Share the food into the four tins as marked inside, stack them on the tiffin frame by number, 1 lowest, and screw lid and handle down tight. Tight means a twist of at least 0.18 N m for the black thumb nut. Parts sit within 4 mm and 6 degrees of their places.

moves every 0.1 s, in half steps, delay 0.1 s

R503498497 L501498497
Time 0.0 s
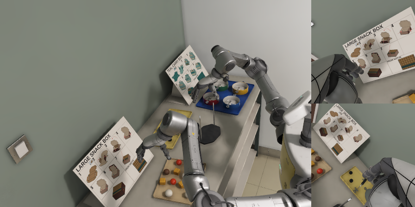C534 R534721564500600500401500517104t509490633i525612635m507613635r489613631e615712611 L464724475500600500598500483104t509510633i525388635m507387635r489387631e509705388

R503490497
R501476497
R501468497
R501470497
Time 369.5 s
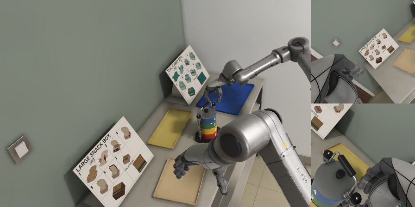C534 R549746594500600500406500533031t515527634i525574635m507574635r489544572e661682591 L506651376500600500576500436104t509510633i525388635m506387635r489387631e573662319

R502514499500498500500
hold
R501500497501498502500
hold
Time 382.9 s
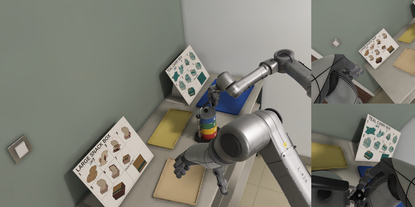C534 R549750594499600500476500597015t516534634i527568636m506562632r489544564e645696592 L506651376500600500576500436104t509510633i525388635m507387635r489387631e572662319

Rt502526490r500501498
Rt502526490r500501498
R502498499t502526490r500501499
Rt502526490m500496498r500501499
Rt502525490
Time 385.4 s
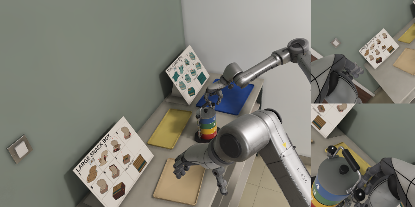C534 R549749594500600500405500531027t515530633i527575635m506571633r489546562e662683592 L506651376500600500576500436104t509510633i525388635m506387635r489387631e573662319

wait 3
R501498497
hold
R501498497
hold
hold
R503498497500502500500t500499501i498498500m501502502r500498509
R501498497500504500500t500503501i498495500m501498502
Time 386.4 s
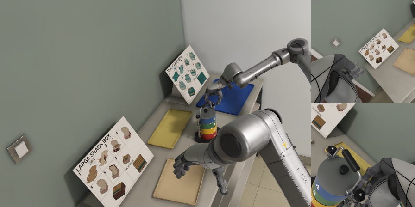C534 R549750594500600500405500532027t515529634i527574635m506571634r489545564e661684592 L506651376500600500576500436104t509510633i525388635m507387635r489387631e573662319

R502498499500506500500t501507500i499492500m500494501
R502498499500510500500t501505500i500501500m500495500
R504498498500518500500t501504500i500502500m500501500r500500501
R504498498500528500500t500503499i499496499m500498499
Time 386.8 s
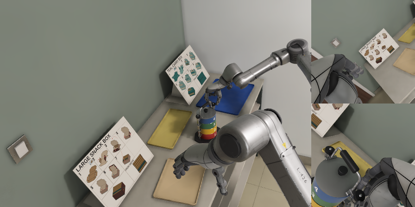C534 R549750594500600500407500538020t516533634i526572636m507568636r489543571e661684592 L506651376500600500576500436104t509510633i525388635m507387635r489387631e573662319

R503498497500556500500t501512496i499490498m500493497r500500498
R500500496500582500500t501516495i499488498m499490497r500500497e452540505
R498498496502596499500t501518494i498488497m499491497r500500497
R498496496502592499500t502521492i497488496r500500497
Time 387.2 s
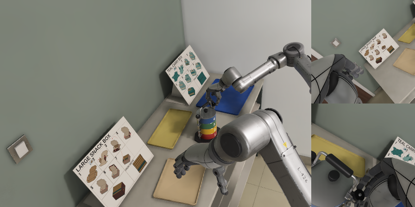C534 R549750594500600499440500580015t516535634i527569636m506562634r489543569e653691593 L506651376500600500576500436104t509510633i525388635m506387635r489387631e572662319

R498498496502560499500t502524491i497486496r500500497
R499498498502524499500t503527489i497486495m500495497r500500497
Rt503527489r500500497
Rt502526490i497485495m500496498r500501497
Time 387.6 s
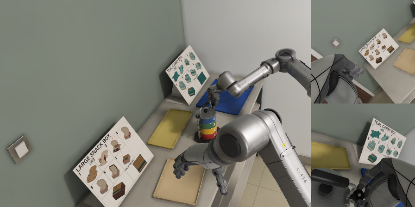C534 R549750593500600500463500593014t516536633i526569636m506561633r489543565e647695592 L506651376500600500576500436104t509510633i525388635m506387635r489387631e572662320

R497498499500504500500t502526490r500501497
R497498499500516500500t502526490m500497499
R497498499500526500500t502526490r500501498
R497498499500520500500t502525490
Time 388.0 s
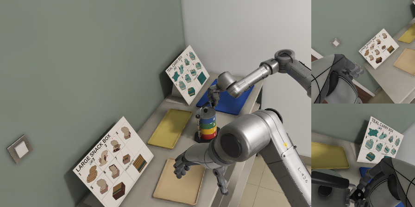C534 R549750593500600500472500596013t516536634i526570636m506560633r489545562e644697592 L506651376500600500576500436104t509510633i525388635m506387635r489387631e572662319

R497498497500510500500t502526489i497484494r500501499
R497498497t502525490i498483494m500499500r500502499
Rt501524490
Rt501523490
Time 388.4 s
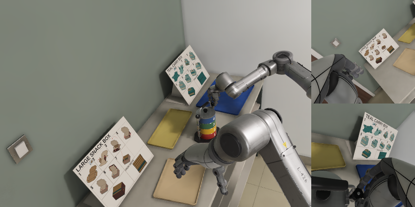C534 R549750594500600500476500597011t517538633i527570636m506559633r489547560e643698592 L506651376500600500576500436104t509510633i525388635m506387635r489387631e572662319

R497496497500506500500t501523491i497482494
R497496497500518500500t501522491m500495497
R498496496500520500500t501521491
R497496497500512500500t501522491m500497498
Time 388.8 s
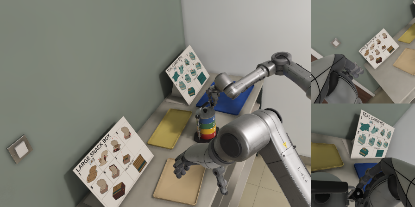C534 R549750594500600500485500599009t517538633i527571636m506555630r489547560e640699591 L506651376500600500576500436104t509510633i525388635m506387635r489387631e572662319

Rt501521492
Rt501521492
Rt501521492
R502498499t501521492
Rt501521492
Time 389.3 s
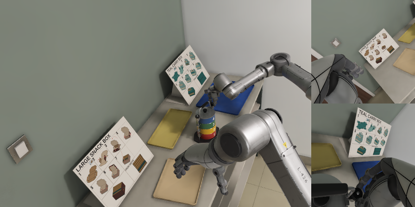C534 R549750594500600501487499599008t517538633i527570636m506555630r489547560e640699591 L506651376500600500576500436104t509510633i525388635m506387635r489387631e572662319

Rt501521492
Rt501521492
R502498499t501521492
Rt501521492
Rt501520492
Rt501520492
Rt501514495i497487496
Rt500504499i499496499
Rt500499500i500501500
Rm500501500
Ri500501500m500502500
Rt500499500m500502500
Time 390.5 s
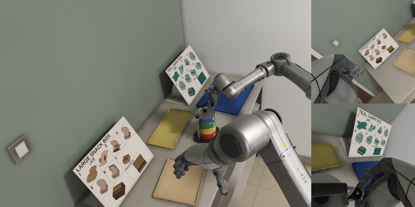C534 R549750594500600500487500599011t516537633i528572636m506555630r489547560e640699591 L506651376500600500576500436104t509510633i525388635m506387635r489387631e573662319

Rt500497500i500503500m500504501
Rt499491500i499506499m500512502r500498504
Rt498490501m501515504r500499505
Rt499493501i499502500m501513504r500499506
Ri499499501r500499506
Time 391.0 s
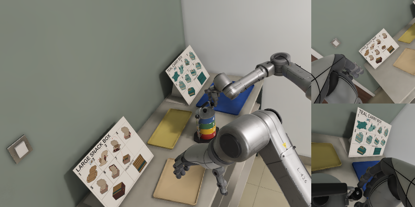C534 R549750594500600500487500599030t515528634i527578635m507569633r489546564e640699591 L506651376500600500576500436104t509510633i525388635m506387635r489387631e573662319

Ri499497500m500504501
Rr500498504
hold
hold
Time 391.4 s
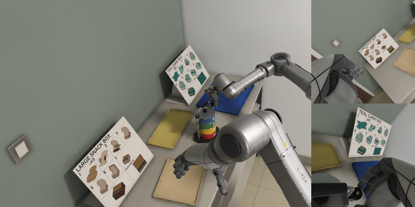C534 R549750594500600500487500599033t515526634i526575635m507575635r489543571e640699591 L506651376500600500576500436104t509510633i525388635m506387635r489387631e573662319

Rr500500501
R497496497500498500500t500502500
R490496498500496500500t501509498i499496499m500497499r500500499
R488496498500492500500t500501500i499500500m500500501r499500500
R492498501500486500500t500507498i500496499m500497499r500500499
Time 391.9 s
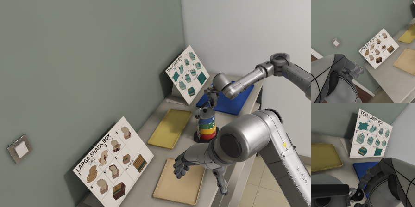C534 R548749594500600500485500599026t515531633i525573635m507574634r489543571e639699591 L506651376500600500576500436104t509510633i525388635m506387635r489387631e573662319

R498498501500472500500t499496501i501501501m500500501r500500501
R502498499498456501500
R504498498499430503500i500501501
R504498500499408503500
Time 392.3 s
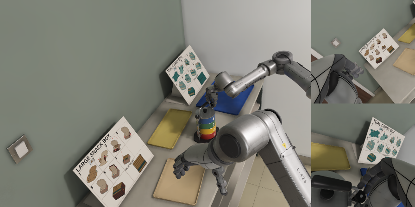C534 R547750594501600500454501589030t515528634i526574636m507574636r489543571e647696592 L506651376500600500576500436104t509510633i525388635m506387635r489387631e573662319

R504496500500396500500
R503496501501400502500
R500496500500436504500
R502496499499474503500
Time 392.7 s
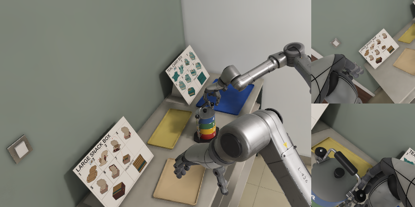C534 R547750594500600501410500543030t515528634i526573636m507574636r489543572e658687592 L506651376500600500576500436104t509510633i525388635m507387635r489387631e573662319

R502496499
hold
Rt500502500i500497500m500498500
R504498498498502501500t501505500i500494500m500494500
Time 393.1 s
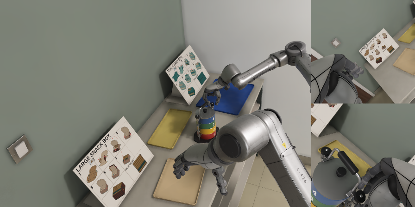C534 R547749594500600500409500541030t515528634i526573636m507573636r489543572e659687592 L506651376500600500576500436104t509510633i525388635m506387635r489387631e572662319

R502498499500506500500t501509500i500494500
R502498499500508500500t501504500m500494500
R501498497500510500500t500501500i500499499m500494499
R504498498500516500500t500506498i499495498m500497498r500500499
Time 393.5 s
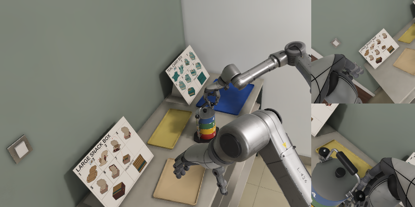C534 R547749594500600500411500545020t516532635i526569636m507568636r489543572e659687592 L506651376500600500576500436104t509510633i525388635m506387635r489387631e573662319

R503500497500526500500t502517495i498490497m500493496r500500497
R503498497500544500500t503526490i498485495m499488494e475518502
R501498497500562500500t502525491m499489495r500500497
R499498498502570499500t503527490i497484495m499488495r500500497
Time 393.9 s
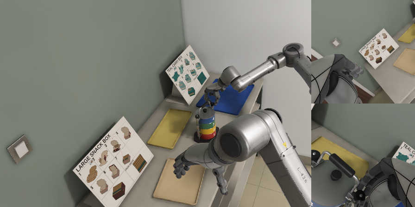C534 R547750594500600499424501565016t516535634i526568635m507567635r489543569e656689593 L506651376500600500576500436104t509510633i525388635m507387635r489387631e573662319

R500498500502566499500t502526490i497486496r500500497
R502498499502542499500t503527490r500500497
R502498499502518499500t503528489i497488496r500501497
Rt503528489r500501497
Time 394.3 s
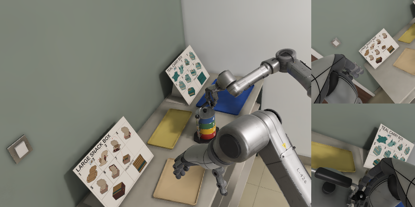C534 R547750594500600500454500589016t516534634i527566635m506566635r489544565e647696592 L506651376500600500576500436104t509510633i525388635m506387635r489387631e573662319

R503498501t503528489r500501497
R503498501500502500500t503527489
R503498501500514500500t503527489r500501498
R503498501500526500500t503527489
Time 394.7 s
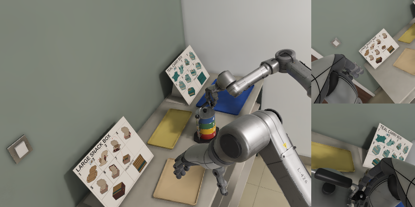C534 R547749594500600500455500589016t516534634i527566635m506567635r489545562e647696592 L506651376500600500576500436104t509510633i525388635m506387635r489387631e573662319

R503498501500522500500t502527489i496487495r500502499
Rt502526490m500486494
Rt502526490
Rt502526490
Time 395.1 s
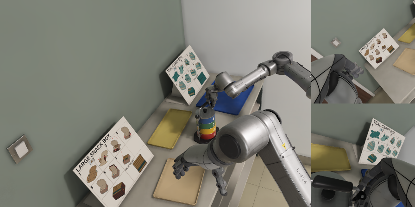C534 R546749593499600500466500594016t516535634i526566635m506568635r489547560e643698592 L506651376500600500576500436104t509510633i525388635m507387635r489387631e573662319

R505498502500504500500t502526490
R505498502499514498500t502526490
R505498502499522498500t502526490
R505498502500518500500t502526490
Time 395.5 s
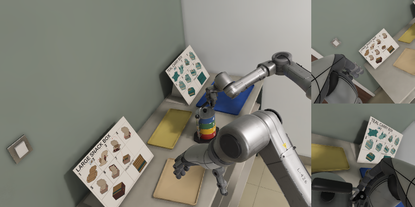C534 R546749594500600500472500596016t516535634i526566635m506567635r489547560e642699592 L506651376500600500576500436104t509510633i525388635m507387635r489387631e573662319

Rt502527489
Rt502527489
Rt502527489m500487494
Rt501521493i498490497m500490496
Rt500507498i499497499m500497499
R504496500t500499500i500501500m499500500
